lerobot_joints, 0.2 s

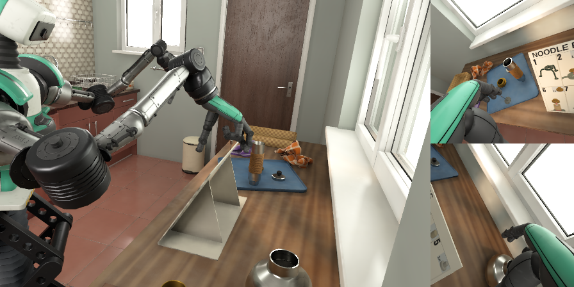R joints 83 54 -56 106 -117 90 -137, 538 -222 353, 0 0 -100, 100 0 0, 96, tips 15 -12 123, 24 105 124, 6 106 125, -10 40 66, -22 39 60. L joints 64 47 -25 100 52 -101 25, 546 295 367, 0 0 -100, -100 0 0, 96, tips 15 12 123, 21 -106 124, 4 -106 125, -13 -107 122, -28 -104 102. Torso joints 303. Base. Camera 288 -921 597, 30 91 -30, 95 -29 7
{"right_j1.pos": 82.6, "right_j2.pos": 53.9, "right_j3.pos": -55.5, "right_j4.pos": 105.8, "right_j5.pos": -117.1, "right_j6.pos": 90.3, "right_j7.pos": -136.6, "right_grip.pos": 100, "right_thumb_x.pos": 15.0, "right_thumb_y.pos": -12.3, "right_thumb_z.pos": 123.0, "right_index_x.pos": 23.7, "right_index_y.pos": 105.4, "right_index_z.pos": 124.3, "right_middle_x.pos": 6.1, "right_middle_y.pos": 106.3, "right_middle_z.pos": 125.3, "right_ring_x.pos": -10.2, "right_ring_y.pos": 40.4, "right_ring_z.pos": 65.9, "right_little_x.pos": -21.6, "right_little_y.pos": 39.0, "right_little_z.pos": 59.7, "left_j1.pos": 63.9, "left_j2.pos": 46.8, "left_j3.pos": -24.6, "left_j4.pos": 100.2, "left_j5.pos": 51.9, "left_j6.pos": -101.0, "left_j7.pos": 24.8, "left_grip.pos": 100, "left_thumb_x.pos": 15.0, "left_thumb_y.pos": 12.0, "left_thumb_z.pos": 123.1, "left_index_x.pos": 21.1, "left_index_y.pos": -105.6, "left_index_z.pos": 124.2, "left_middle_x.pos": 4.0, "left_middle_y.pos": -106.2, "left_middle_z.pos": 125.3, "left_ring_x.pos": -12.6, "left_ring_y.pos": -106.9, "left_ring_z.pos": 121.5, "left_little_x.pos": -28.1, "left_little_y.pos": -104.4, "left_little_z.pos": 102.2, "t1.pos": 303.2, "forward.pos": 0.0, "left.pos": 0.0, "turn_left.pos": 0.0}

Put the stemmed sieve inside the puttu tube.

{"right_j1.pos": 82.5, "right_j2.pos": 54.0, "right_j3.pos": -55.5, "right_j4.pos": 105.7, "right_j5.pos": -117.1, "right_j6.pos": 90.2, "right_j7.pos": -136.8, "right_grip.pos": 100, "right_thumb_x.pos": 14.9, "right_thumb_y.pos": -12.0, "right_thumb_z.pos": 123.1, "right_index_x.pos": 23.8, "right_index_y.pos": 105.4, "right_index_z.pos": 124.3, "right_middle_x.pos": 5.4, "right_middle_y.pos": 106.3, "right_middle_z.pos": 125.3, "right_ring_x.pos": -10.2, "right_ring_y.pos": 40.4, "right_ring_z.pos": 66.2, "right_little_x.pos": -21.1, "right_little_y.pos": 39.2, "right_little_z.pos": 59.5, "left_j1.pos": 64.0, "left_j2.pos": 46.6, "left_j3.pos": -24.7, "left_j4.pos": 100.2, "left_j5.pos": 51.8, "left_j6.pos": -101.0, "left_j7.pos": 24.8, "left_grip.pos": 100, "left_thumb_x.pos": 15.0, "left_thumb_y.pos": 12.0, "left_thumb_z.pos": 123.1, "left_index_x.pos": 21.1, "left_index_y.pos": -105.6, "left_index_z.pos": 124.2, "left_middle_x.pos": 4.0, "left_middle_y.pos": -106.2, "left_middle_z.pos": 125.3, "left_ring_x.pos": -12.6, "left_ring_y.pos": -106.9, "left_ring_z.pos": 121.5, "left_little_x.pos": -28.1, "left_little_y.pos": -104.4, "left_little_z.pos": 102.2, "t1.pos": 303.2, "forward.pos": -11.0, "left.pos": 39.1, "turn_left.pos": 2.1}
